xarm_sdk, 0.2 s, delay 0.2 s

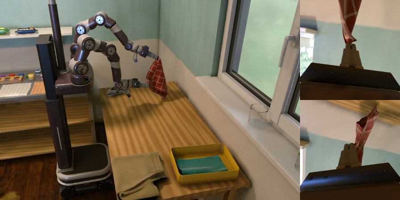R 537 -81 177, 97 5 -22, -15 89 -43, 2. L 630 8 367, 88 -28 -38, 30 95 1, 2. Base. Camera 109 -1863 1074, 22 85 -49, 97 -24 1
right.set_servo_cartesian([536.6, -81.2, 177.4, -117.1, 61.0, -110.9])
right.set_gripper_position(17)
left.set_servo_cartesian([630.1, 8.4, 366.6, 178.8, 67.6, 161.2])
left.set_gripper_position(17)
base.move(0.0, 0.0, 0.0)

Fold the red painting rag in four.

right.set_servo_cartesian([540.9, -111.3, 189.7, -112.6, 50.9, -104.7])
right.set_gripper_position(0)
left.set_servo_cartesian([628.2, 18.0, 357.9, 214.7, 63.0, 201.0])
left.set_gripper_position(13)
base.move(-0.1, 0.1, 0.0)
